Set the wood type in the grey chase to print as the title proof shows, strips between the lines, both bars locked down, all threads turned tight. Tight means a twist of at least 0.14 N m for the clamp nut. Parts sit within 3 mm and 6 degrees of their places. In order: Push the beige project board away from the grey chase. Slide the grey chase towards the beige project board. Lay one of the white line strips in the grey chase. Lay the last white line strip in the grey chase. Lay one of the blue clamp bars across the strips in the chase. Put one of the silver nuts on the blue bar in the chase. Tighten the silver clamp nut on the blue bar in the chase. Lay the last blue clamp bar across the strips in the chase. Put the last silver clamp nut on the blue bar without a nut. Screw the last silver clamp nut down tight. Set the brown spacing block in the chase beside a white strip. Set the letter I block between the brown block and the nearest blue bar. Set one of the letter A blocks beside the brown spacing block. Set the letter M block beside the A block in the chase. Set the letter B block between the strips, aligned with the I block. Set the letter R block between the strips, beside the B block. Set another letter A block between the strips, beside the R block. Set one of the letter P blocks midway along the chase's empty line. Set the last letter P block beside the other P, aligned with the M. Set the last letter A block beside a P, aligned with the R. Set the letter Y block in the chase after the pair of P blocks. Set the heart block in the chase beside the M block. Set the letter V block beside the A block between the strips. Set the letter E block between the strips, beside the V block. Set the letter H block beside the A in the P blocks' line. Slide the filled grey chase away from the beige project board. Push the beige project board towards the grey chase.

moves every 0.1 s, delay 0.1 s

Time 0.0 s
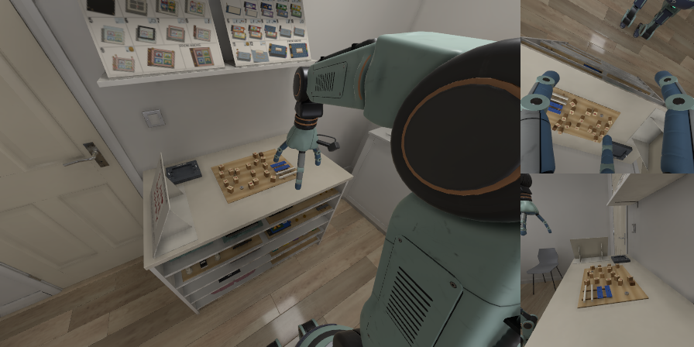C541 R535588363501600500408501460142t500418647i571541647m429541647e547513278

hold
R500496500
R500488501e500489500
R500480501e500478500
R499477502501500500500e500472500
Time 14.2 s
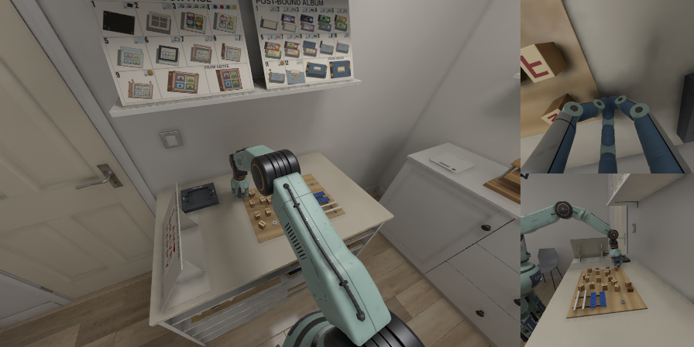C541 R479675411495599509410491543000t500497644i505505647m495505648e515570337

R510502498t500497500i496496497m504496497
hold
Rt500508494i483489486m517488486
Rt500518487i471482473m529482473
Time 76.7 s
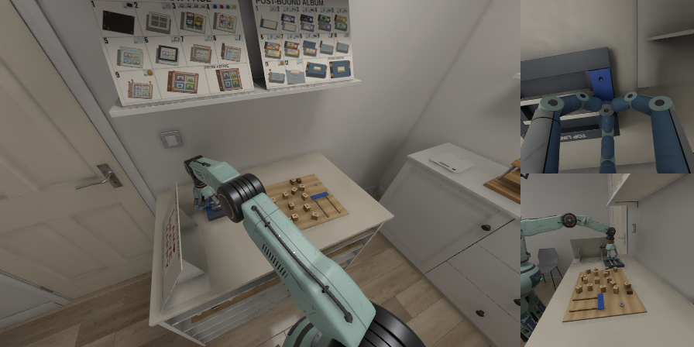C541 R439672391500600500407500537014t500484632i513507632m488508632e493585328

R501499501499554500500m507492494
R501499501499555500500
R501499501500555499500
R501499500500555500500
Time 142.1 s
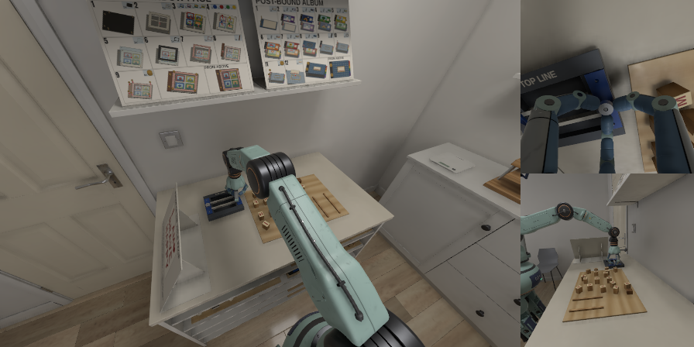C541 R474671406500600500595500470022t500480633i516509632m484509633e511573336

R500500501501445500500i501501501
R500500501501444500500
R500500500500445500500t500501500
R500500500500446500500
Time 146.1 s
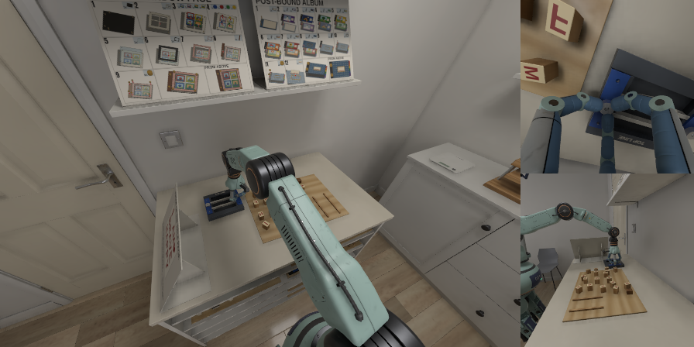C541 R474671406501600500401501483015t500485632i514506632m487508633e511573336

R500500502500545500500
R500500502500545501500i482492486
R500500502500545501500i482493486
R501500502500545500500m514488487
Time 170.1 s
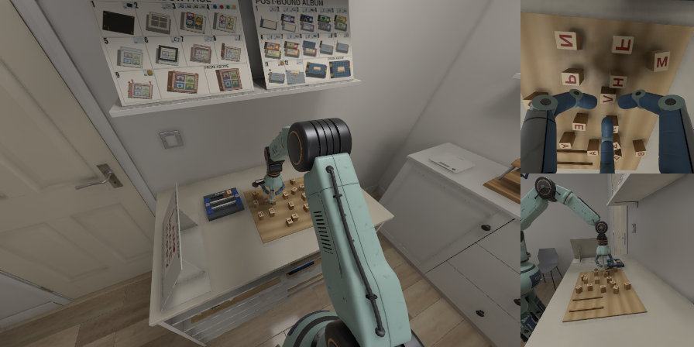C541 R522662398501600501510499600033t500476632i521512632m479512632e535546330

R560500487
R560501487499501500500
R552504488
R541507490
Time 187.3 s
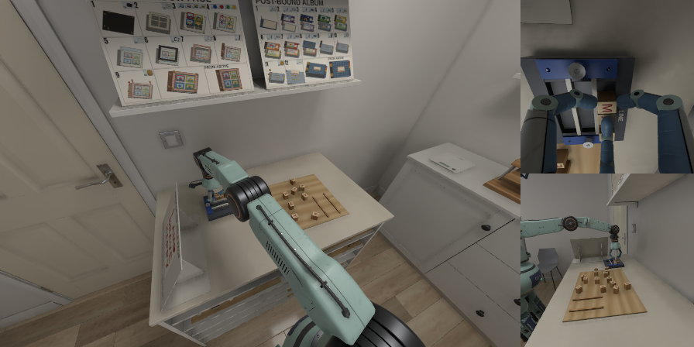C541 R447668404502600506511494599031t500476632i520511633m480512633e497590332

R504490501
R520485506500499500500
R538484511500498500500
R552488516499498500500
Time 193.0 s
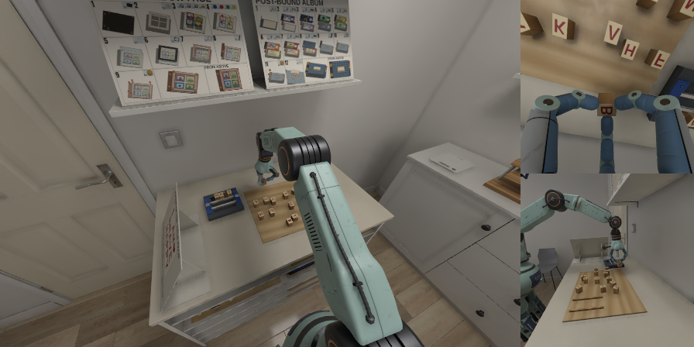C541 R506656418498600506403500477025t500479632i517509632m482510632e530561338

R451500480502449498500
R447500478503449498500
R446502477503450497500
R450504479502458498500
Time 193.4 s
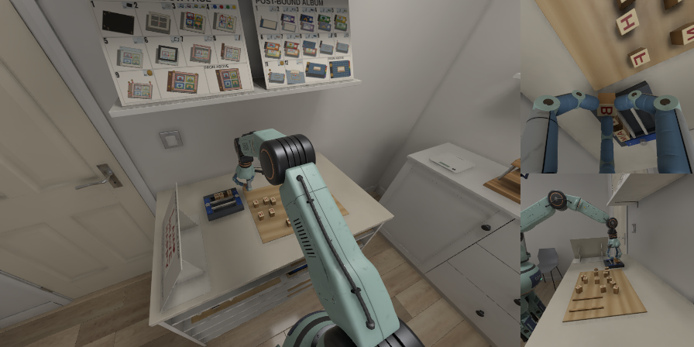C541 R483656409497600507448505415025t500479632i517509632m482510632e519558333

R458507483502469499500
R474508490501480499500
R489507495500490500500
R497504499
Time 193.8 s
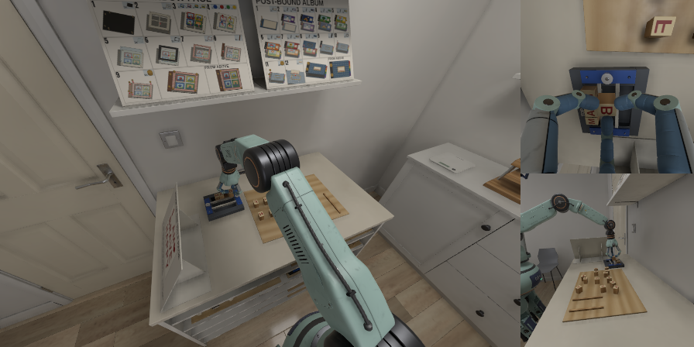C541 R468659403497600508487507401025t500479632i517509632m482510632e511560330

hold
R500500500
R500500500500500500500
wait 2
R500505500
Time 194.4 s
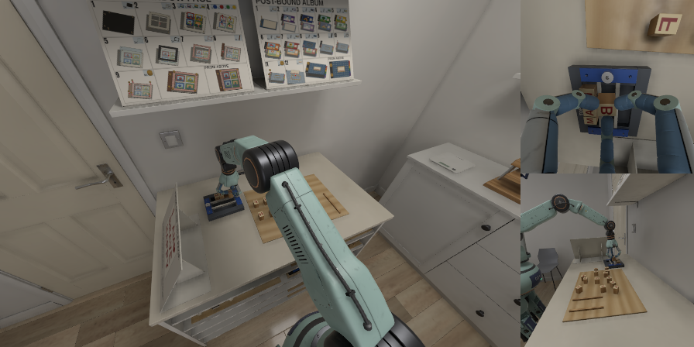C541 R468659402496600508489507401025t500479632i517509632m482510632e510561330

R500509500
R500510501
R500508501
R500508500
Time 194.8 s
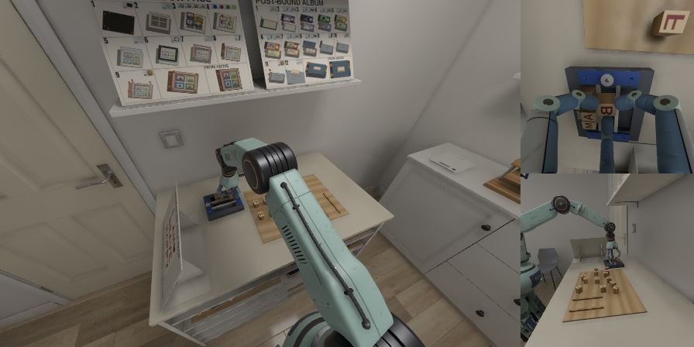C541 R468663403496600507489507401025t500479632i517509632m482510632e510562331

R500507499
R499506499
R500506500
R500504499
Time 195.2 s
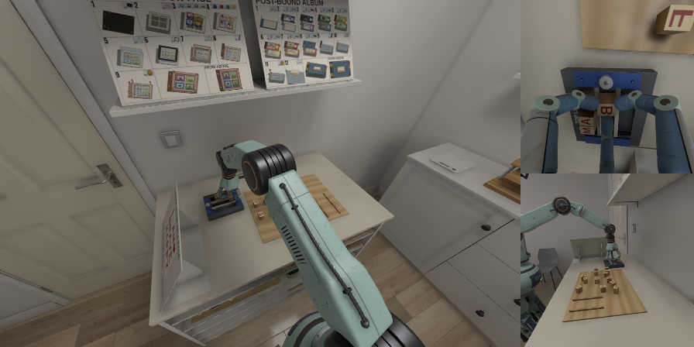C541 R467666402496600507489507401025t500479632i517509632m482510632e509564331

R501502498
R500502500498500499500
R500503502496500498500
R500506503495500497500t500505497i494497497m506496496
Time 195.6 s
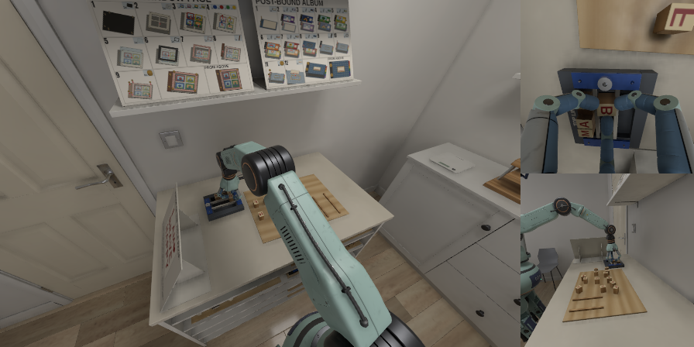C541 R467667402497600505489505401025t500479632i517509632m482510632e509565332

R500506503494500497500
R500504502
hold
hold
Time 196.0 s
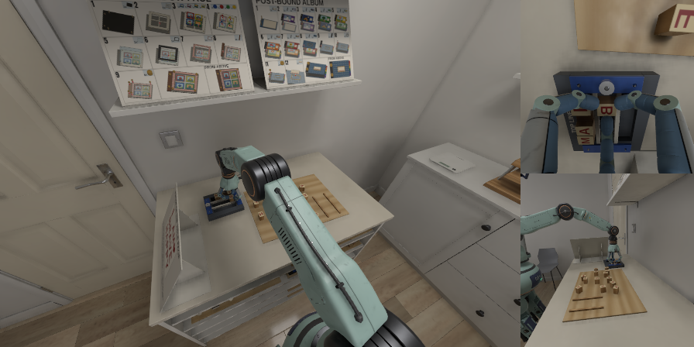C541 R468669403500600499489499401025t500479632i517509632m482510632e508573334

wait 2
Rt500502498i497499498m503498498
Rt500500499i499500500m501500500
Rt500498500i502501500m498501500
Rt500497500
hold
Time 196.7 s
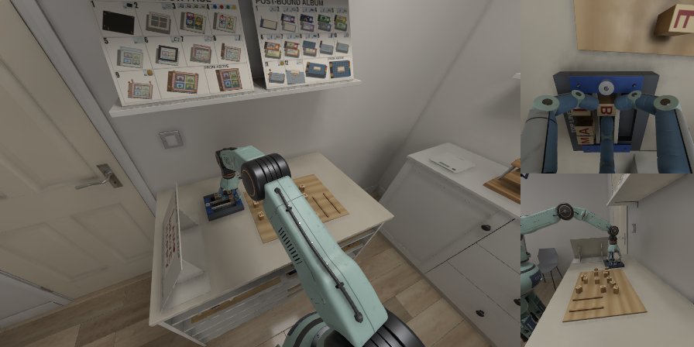C541 R468669403500600499489500401026t500478632i518510632m482510632e508573334

Rt500499500i502501500
Rm499501500
Ri501501500
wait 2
R500495500t500499500i501501500m499501500
R503490499499503500500t500499501
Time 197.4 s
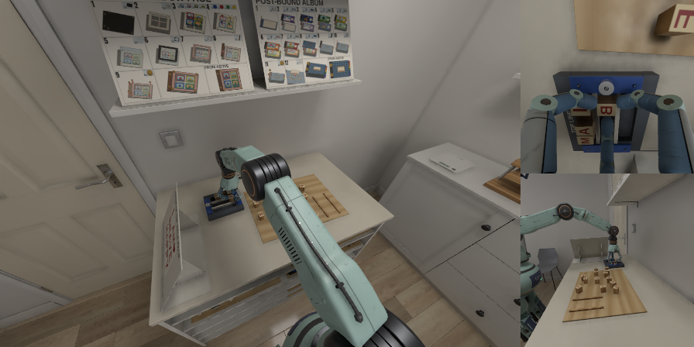C541 R468669403500600499489499401031t500476632i520511632m480512632e508573334

R518485495499511500500
R536483491500519500500
R551487487500527500500
R558495485500534499500
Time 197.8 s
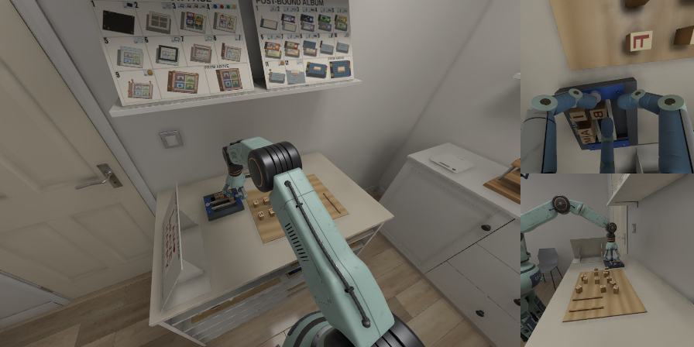C541 R482662399500600499462499408033t500475633i521512632m479512632e516558332

R561499484500539499500
R561499484499542499500
R561499484499543499500
R561500484499544499500
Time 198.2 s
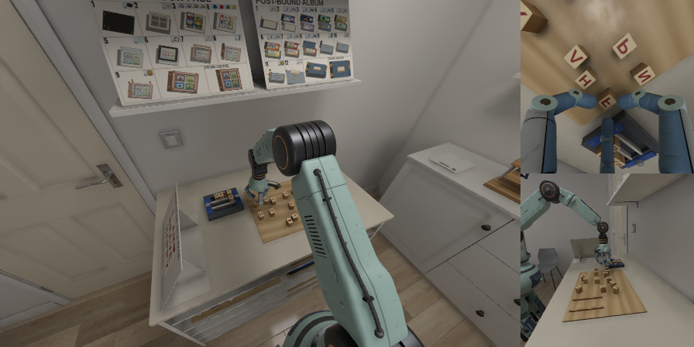C541 R509662392500600500415500448033t500475633i521512632m479512632e529545328

R562500483499546499500
R562500483500546499500
R563499484500545499500
R561499484499542499500
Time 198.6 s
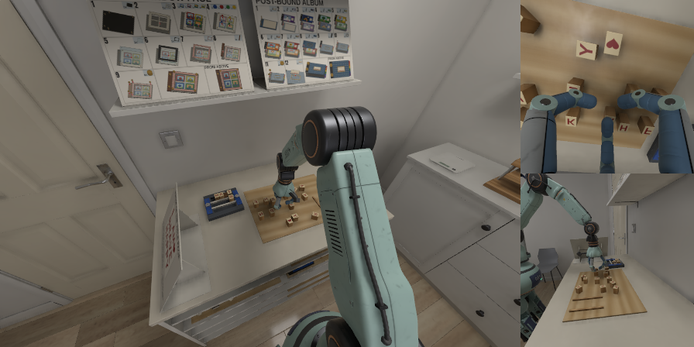C541 R533662386500600500400500507033t500475633i521512632m479512632e539539325

R560500484499540499500
R560502484500537500500
R552504487500529500500
R542506489499521499500
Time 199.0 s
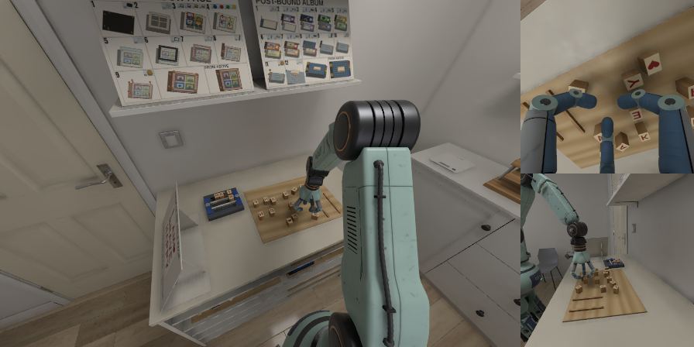C541 R560662379499600500421499561033t500475633i521512632m479512632e552535322

R526508493499513499500
R511508497500506499500
R504505499
hold
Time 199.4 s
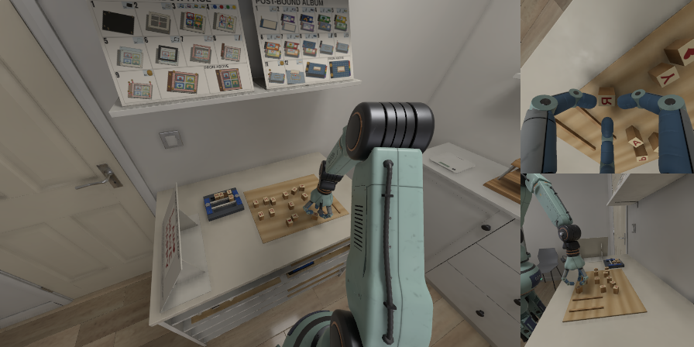C541 R570666377500600500433500574033t500475633i521512632m479512632e559536323

hold
hold
R499505500500501500500
R499509499
R500510499
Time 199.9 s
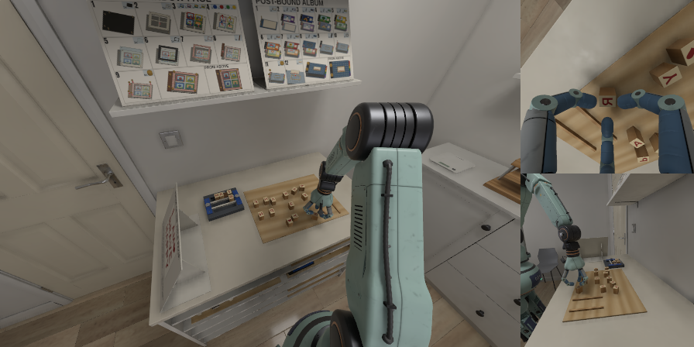C541 R570666377500600500433500574033t500475633i521512632m479512632e559536323

R500509499
R500507500
R500505500
hold
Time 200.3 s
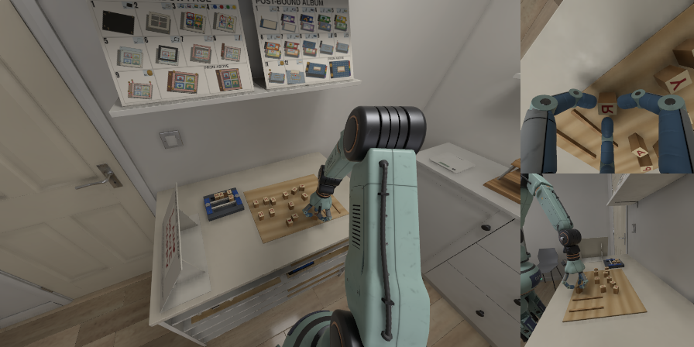C541 R570670376500600500433500575033t500475633i521512632m479512632e559539325

hold
Rt500506500i496498500m504497500
hold
Ri496498500
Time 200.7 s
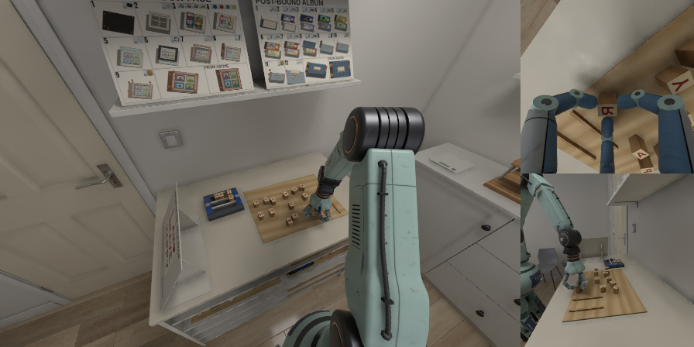C541 R570671376500600500433500575029t500478633i520511633m480511633e559539326

Rt500499500i499500500m501500500
Rt500501498i496498498m504498498
Rt500502498i495497497m505497497
Rt500503498
hold
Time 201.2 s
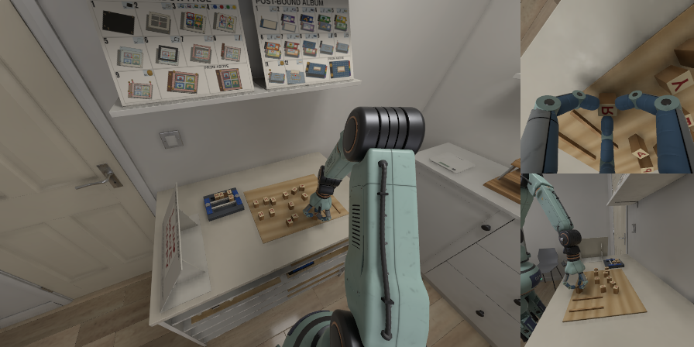C541 R570671376500600500433500575025t500480632i518510632m482510632e559539326

Rt500503498i495497497m505497497
Rt500504498i494497497m506497497
Rm507496497
R500500500t500505498i493496496m507496496
R500496500t500506497i492496495m508495495
R498489500500498500500i491495495m509495495
R492476502501491500500
R482466505501483500500t500507496i490495494m510494494
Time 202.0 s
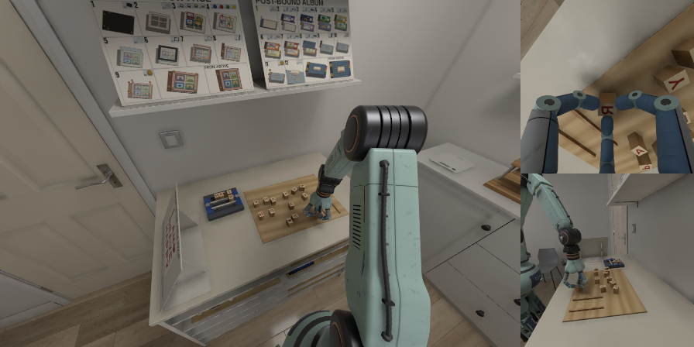C541 R569667376500600500431500573025t500480632i518510632m482510632e558535322

R465470508501476500500
R449480512501471500500
R442491514501467500500
R439497515502464500500
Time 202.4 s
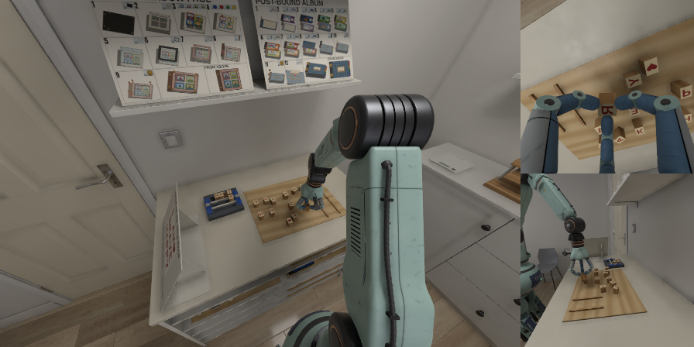C541 R555656380500600502412499547025t500480632i518510633m482510632e551532319

R439500513502462500500
R439500513502460500500
R439501514502460499500
R438501515503459499500
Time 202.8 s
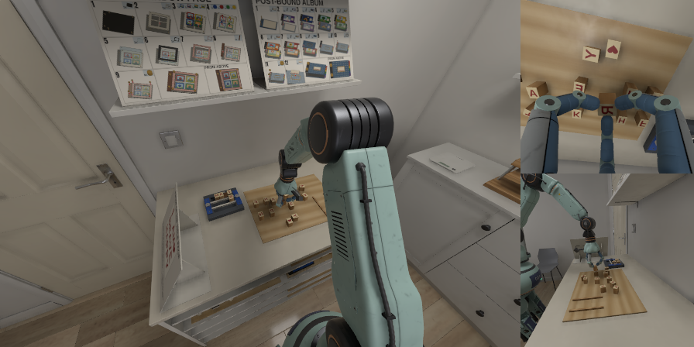C541 R528656386499600504400500490025t500480632i518510633m482510632e539534320

R439501514503460499500
R440500514503460499500
R439500514502461499500
R439501514502463499500
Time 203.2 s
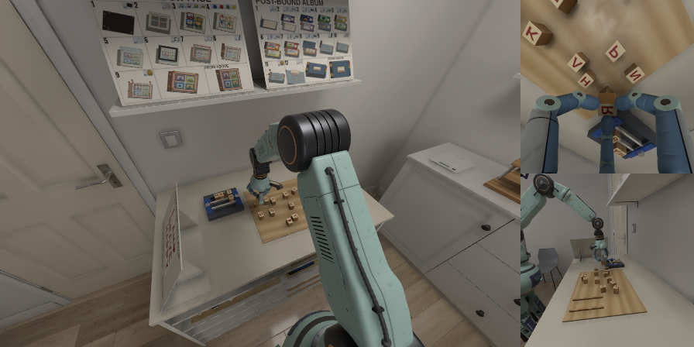C541 R501656392499600507425504434025t500480632i518510633m482510632e526541323

R439501514503466499500
R441502513503469499500
R449505512502475499500
R459507510502482499500
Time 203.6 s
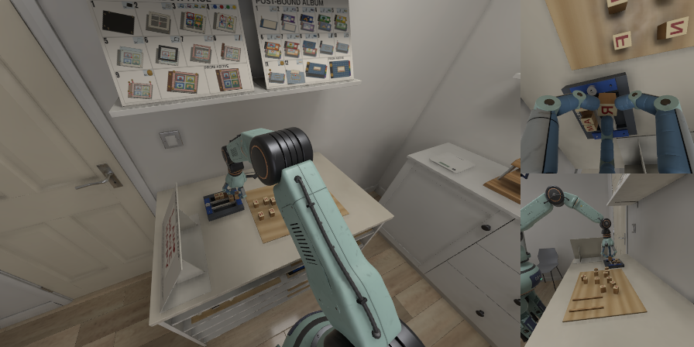C541 R474656398498600508469507405025t500480632i518510633m482510632e513552326

R475508506502489500500
R489508502501494501500
hold
R500501501
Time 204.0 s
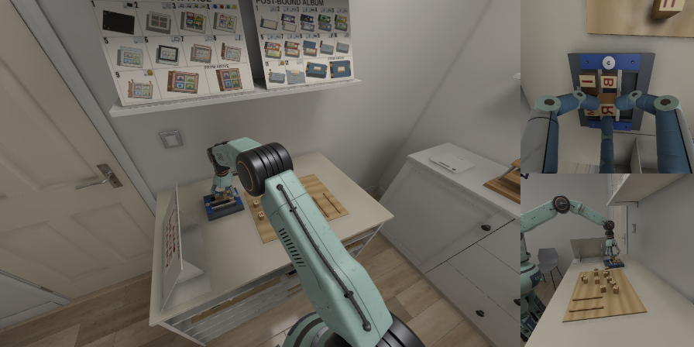C541 R461660400497600509489509401025t500480632i518510633m482510632e507562328

hold
hold
hold
R502504499
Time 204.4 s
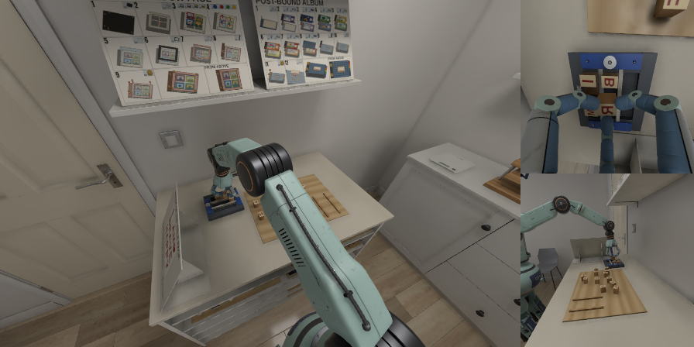C541 R461660401497599510488509401025t500480632i518510633m482510632e507562328

R502507498500499501500
R502509499
R502508500
R502508501
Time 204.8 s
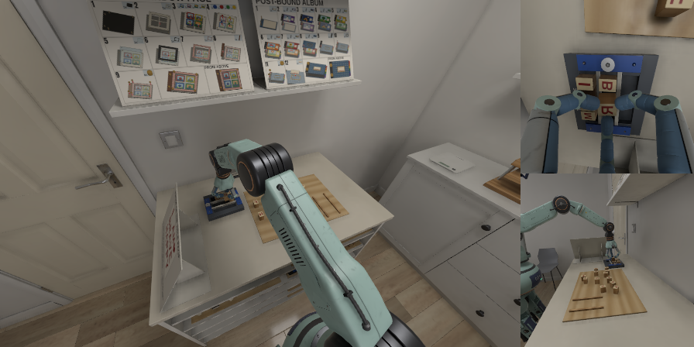C541 R462663400496599509489509401025t500480632i518510633m482510632e507562329

R502507501
R501506501
R501505500
R501504499
